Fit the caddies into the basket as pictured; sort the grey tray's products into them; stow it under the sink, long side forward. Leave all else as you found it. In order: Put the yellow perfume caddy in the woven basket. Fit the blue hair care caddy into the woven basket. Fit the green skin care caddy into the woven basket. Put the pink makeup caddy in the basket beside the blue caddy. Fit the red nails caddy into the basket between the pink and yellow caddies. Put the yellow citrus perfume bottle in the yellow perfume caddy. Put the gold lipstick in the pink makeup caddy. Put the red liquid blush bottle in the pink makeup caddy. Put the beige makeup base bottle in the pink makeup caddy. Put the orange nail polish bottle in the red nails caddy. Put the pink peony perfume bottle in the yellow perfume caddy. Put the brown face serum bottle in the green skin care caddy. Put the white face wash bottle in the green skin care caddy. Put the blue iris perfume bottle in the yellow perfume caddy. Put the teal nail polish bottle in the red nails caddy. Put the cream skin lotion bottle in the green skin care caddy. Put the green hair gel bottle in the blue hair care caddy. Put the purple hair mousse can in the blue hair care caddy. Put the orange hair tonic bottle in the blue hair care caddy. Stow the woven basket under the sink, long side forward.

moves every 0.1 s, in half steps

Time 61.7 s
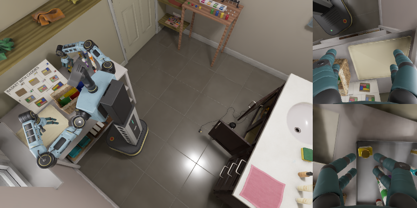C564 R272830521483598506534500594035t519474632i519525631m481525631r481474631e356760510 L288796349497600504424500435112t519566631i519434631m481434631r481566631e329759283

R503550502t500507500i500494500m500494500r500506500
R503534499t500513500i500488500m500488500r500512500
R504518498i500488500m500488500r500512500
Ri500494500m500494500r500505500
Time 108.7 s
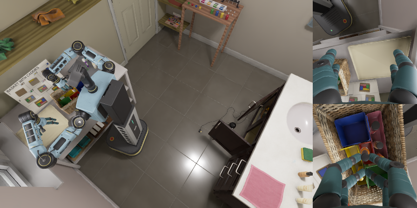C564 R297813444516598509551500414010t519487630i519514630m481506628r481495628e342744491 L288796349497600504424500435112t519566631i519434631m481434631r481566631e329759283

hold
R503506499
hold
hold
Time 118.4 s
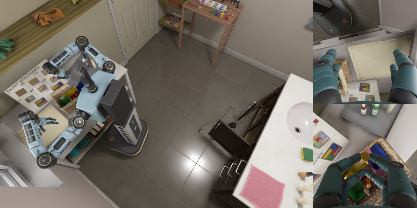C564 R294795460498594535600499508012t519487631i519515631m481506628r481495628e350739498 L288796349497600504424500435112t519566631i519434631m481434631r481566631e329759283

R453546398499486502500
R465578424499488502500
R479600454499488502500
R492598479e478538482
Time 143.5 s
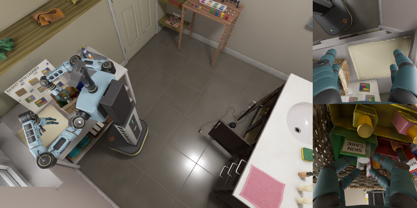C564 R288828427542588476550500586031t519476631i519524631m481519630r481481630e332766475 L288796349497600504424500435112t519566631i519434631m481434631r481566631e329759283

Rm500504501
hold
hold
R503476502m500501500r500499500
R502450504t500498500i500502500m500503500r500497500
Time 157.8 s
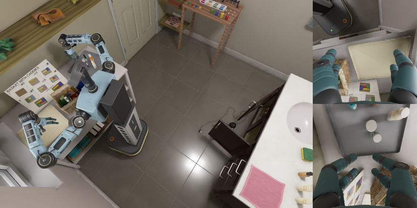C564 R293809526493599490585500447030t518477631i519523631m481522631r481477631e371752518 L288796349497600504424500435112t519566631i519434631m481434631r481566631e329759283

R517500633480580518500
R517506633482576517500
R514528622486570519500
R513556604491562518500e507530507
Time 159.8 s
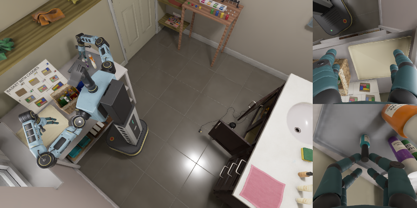C564 R296833556468594488534500406015t518485631i519516631m481514631r481486631e376765521 L288796349497600504424500435112t519566631i519434631m481434631r481566631e329759283

Rt500509496i500485493m500487494r500514494
Rt500512495i500481492m500483492r500517492
Rm500488494r500512494
Rt500511495r500510495
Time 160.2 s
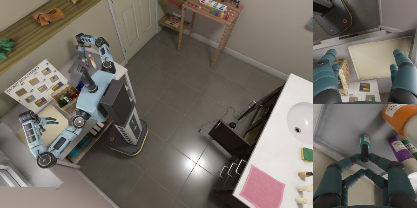C564 R295833556468594488534500406010t518487630i519513630m481506627r481494627e376765521 L288796349497600504424500435112t519566631i519434631m481434631r481566631e329759283

Rt500511496
R502498497
R503498495
hold
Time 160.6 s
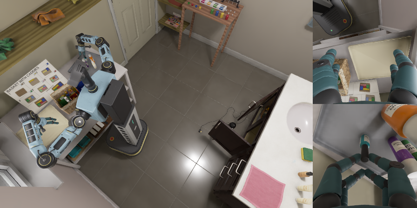C564 R296833556468594488534500406010t518487630i519514630m481506627r481494627e376765521 L288796349497600504424500435112t519566631i519434631m481434631r481566631e329759283

hold
hold
R501484498
R501468498
R501440498
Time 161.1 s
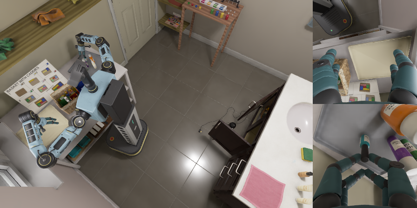C564 R295831556468594488534500406010t518487630i519514630m481506627r481494627e377764521 L288796349497600504424500435112t519566631i519434631m481434631r481566631e329759283

R502414497
R503390492
R502376482
R502374466
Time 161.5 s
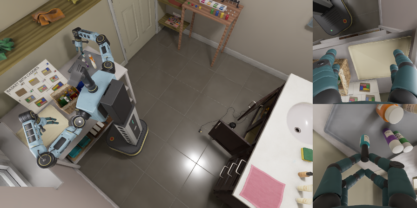C564 R295813555468594489534500406010t518487630i519514630m481506627r481494627e379758522 L288796349497600504424500435112t519566631i519434631m481434631r481566631e329759283

R502380447
R500398420
R499418398
R500444382e528476501
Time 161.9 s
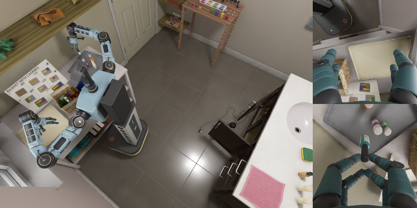C564 R295795543468594489534501406010t518487630i519514630m481506627r481494627e385752523 L288796349497600504424500435112t519566631i519434631m481434631r481566631e329759283

R499466372
R500484366
R500494363
R500498363
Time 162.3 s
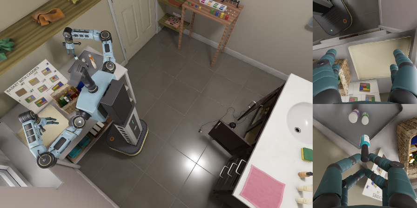C564 R295790520468594490534501406010t518487630i519514630m481506627r481494627e388749523 L288796349497600504424500435112t519566631i519434631m481434631r481566631e329759283

R500500363
R500500363
R500500363e470476488
R499500361
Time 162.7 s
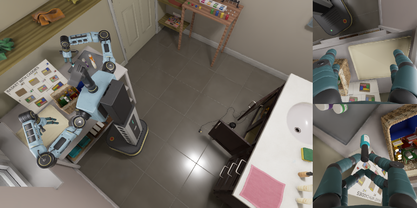C564 R294790496468594489534501406010t518487630i519514630m481506627r481494627e386747522 L288796349497600504424500435112t519566631i519434631m481434631r481566631e329759283

R501500362
R501502362
R500502363
R500504363
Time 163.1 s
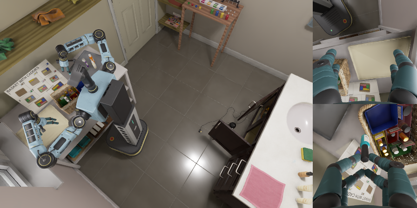C564 R294790472468594489534501406010t518487630i519514630m481506627r481494627e377742518 L288796349497600504424500435112t519566631i519434631m481434631r481566631e329759283

R500508363e431466455
R501524369e428468449
R500544378e427480448
R501574400
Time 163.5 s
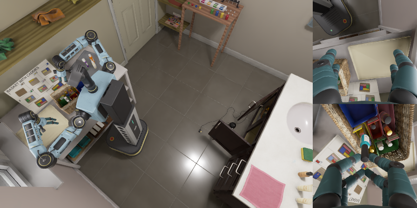C564 R293794449468594490534501406010t518487630i519514630m481506627r481494627e364736509 L288796349497600504424500435112t519566631i519434631m481434631r481566631e329759283

R502596424
R504598455
R505582477
R505550491
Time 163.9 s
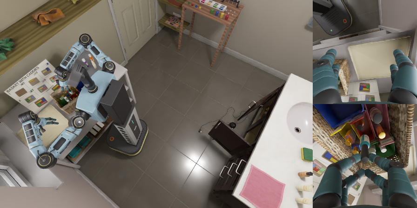C564 R293810439468594489534501406010t518487630i519514630m481506627r481494627e355740504 L288796348497600504424500435112t519566631i519434631m481434631r481566631e329759283

hold
R504506500
hold
hold
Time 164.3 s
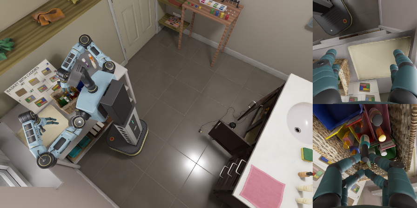C564 R293813439468594488534500406010t518487630i519514630m481506627r481494627e355741504 L288796348497600504424500435112t519566631i519434631m481434631r481566631e329759283

hold
hold
R502500501
R501500503
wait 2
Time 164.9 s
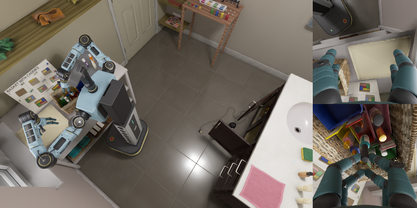C564 R293813439468594488534500406010t518487630i519514630m481506627r481494627e355741504 L288796349497600504424500435112t519566631i519434631m481434631r481566631e329759283

R503500502
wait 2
R503518502
R503542502
R503568502e484524495
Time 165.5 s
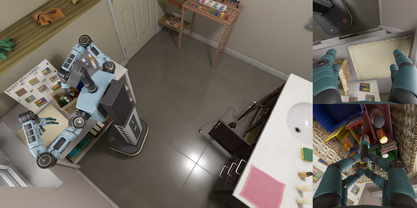C564 R293816439468594488534500406010t518487630i519514630m481506627r481494627e354743505 L288796348497600504424500435112t519566631i519434631m481434631r481566631e329759283

R502580501e481528493
R502574501
R502556501t500508497i500486495m500493497r500507497
R504532500t500503499i500495498m500497499r500502499
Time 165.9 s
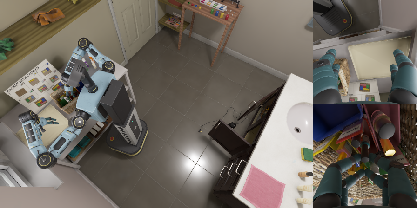C564 R293830439468594488534500406011t518487630i519514630m481506627r481494627e351748503 L288796349497600504424500435112t519566631i519434631m481434631r481566631e329759283

R504512500t500499500i500501500m500501500r500499500
Rt500497500i500503500m500503500r500497500
Rt500496500i500503500m500504500r500497500
hold
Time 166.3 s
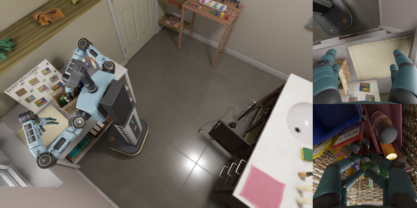C564 R293831439468594488534500406016t518484630i519516631m481508628r481491628e350749503 L288796349497600504424500435112t519566631i519434631m481434631r481566631e329759283

R502500501500502500500t500499500m500504501r500496501
Rt500499500i500501500m500506502r500494502
Ri500501500m500507502r500493502
Rt500499501i500502500m500506502r500494502
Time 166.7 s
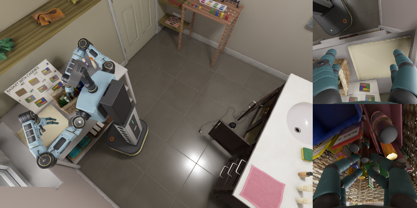C564 R293831439468594489533500406020t518482630i519518631m481514629r481486629e350749503 L288796349497600504424500435112t519566631i519434631m481434631r481566631e329759283

Rt500499501m500505502r500495502
hold
hold
R502474501
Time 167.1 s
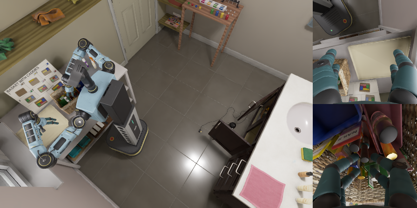C564 R293831439468594489533500406022t518481631i519519631m481518631r481482631e350749503 L288796349497600504424500435112t519566631i519434631m481434631r481566631e329759283

R504446505t500494500i500505500m500506500r500494500
R508412517499508502500i500506500m500507500r500493500
R515396537499516502500e550454526
R524406567500526504500e571460541
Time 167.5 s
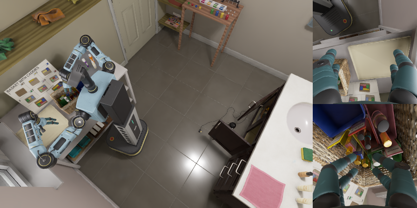C564 R294816443466594490528500404033t518475631i519525631m481525631r481475631e356743506 L288796348497600504424500435112t519566631i519434631m481434631r481566631e329759283

R533430595500532504500e588478555
R541462617500538504500e597502560
R543484628500542504500e602518559
R547496630500546504500e603524550
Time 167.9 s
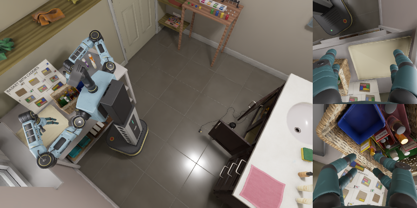C564 R301809463462592498505500400034t518475631i519525631m481525631r481475631e373742516 L288796349497600504424500435112t519566631i519434631m481434631r481566631e329759283

R547500630500550504500
R547500630501552506500
R545500629502552504500
R544502631504552505500
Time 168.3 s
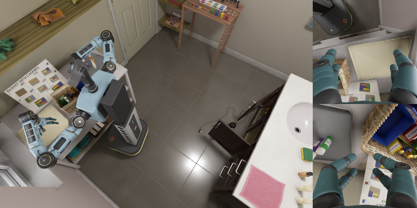C564 R308809486460591510475499403034t518475631i519525631m481525631r481475631e392749523 L288796349497600504424500435112t519566631i519434631m481434631r481566631e329759283

R544502631504554505500
R544502631504552505500
R544500631504552505500
R545500629505548503500
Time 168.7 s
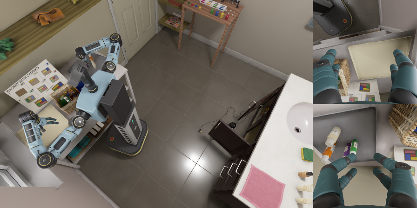C564 R316809510462590523446499416034t518475631i519525631m481525631r481475631e407758524 L288796349497600504424500435112t519566631i519434631m481434631r481566631e329759283

R545504629505546503500
R544516626505542503500
R541530617505538503500
R530548584503528502500
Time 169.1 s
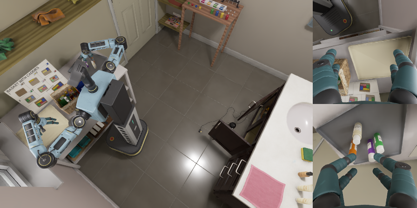C564 R323812531467588533428499431034t518475631i519525631m481525631r481475631e416765523 L288796349497600504424500435112t519566631i519434631m481434631r481566631e329759283

R519556549504520500500
R509544520
R504522505
R502504501502502501500
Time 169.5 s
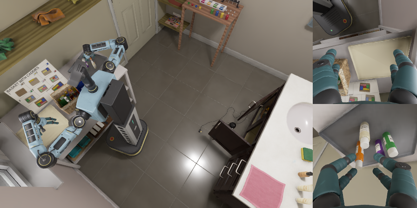C564 R324819536470588537423500436034t518475631i519525631m481525631r481475631e417766522 L288796349497600504424500435112t519566631i519434631m481434631r481566631e329759283

R503500499
hold
R503504499
R503520499
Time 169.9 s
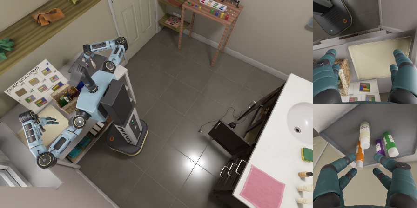C564 R325820536469588537423500436034t518475631i519525631m481525631r481475631e417766522 L288796349497600504424500435112t519566631i519434631m481434631r481566631e329759283

R501538498
R501548498
R503548499t500506500i500495500m500494500r500506500
R503534499t500512500i500489500m500488500r500512500
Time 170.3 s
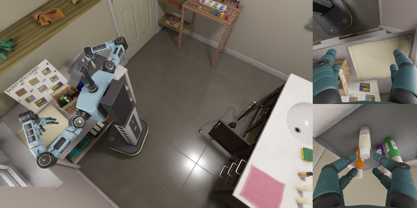C564 R325828536470588537423500436029t518478631i519523631m481523631r481477631e416766523 L288796349497600504424500435112t519566631i519434631m481434631r481566631e329759283

Rt500512500i500489500m500488500r500512500
R501504498t500506500i500494500m500495500r500506500
Rt500502499i500499499
Rt500506497i500491497m500493497r500507497
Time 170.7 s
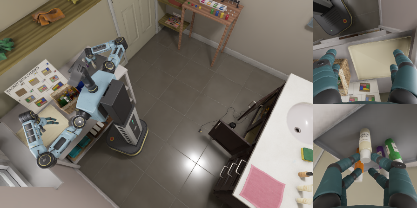C564 R325829535469588537423500436018t518485631i519519631m481515631r481486631e416766523 L288796349497600504424500435112t519566631i519434631m481434631r481566631e329759283

Rt500511496i500484494m500486494r500514494
Rt500513494i500479491m500482491r500518491
Rm500487494r500513494
Rt500513494i500479491
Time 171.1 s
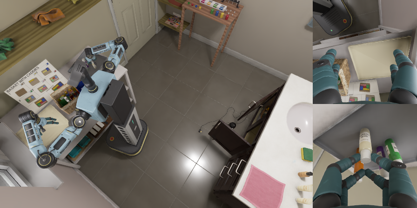C564 R325830536469588537423500436015t518486630i519517631m481506627r481494628e416766523 L288796349497600504424500435112t519566631i519434631m481434631r481566631e329759283

Rt500513495
R501498498
hold
hold
R501486498
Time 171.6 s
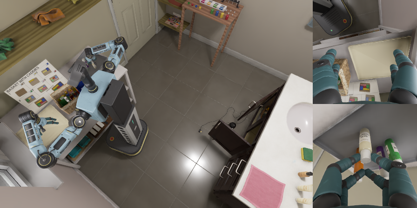C564 R324829535469588537423500436015t518486630i519517631m481506628r481494628e416766523 L288796349497600504424500435112t519566631i519434631m481434631r481566631e329759283

R501472498
R503444499
R504418498
R501394494500494500500
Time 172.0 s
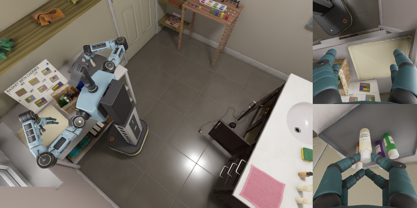C564 R325819535469588537423500436015t518486630i519517631m481506628r481494628e417766522 L288796349497600504424500435112t519566631i519434631m481434631r481566631e329759283

R497380486500488500500
R491378473498482499500
R485382456500476500500
R478398432500470500500
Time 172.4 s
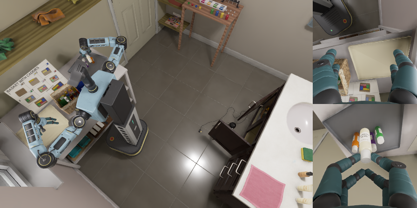C564 R323798530465588533431500427015t518486630i519517631m481506628r481494628e417764522 L288796349497600504424500435112t519566631i519434631m481434631r481566631e329759283

R471416414500466500500
R465440396501462498500
R460460386500460500500
R458480378500458500500
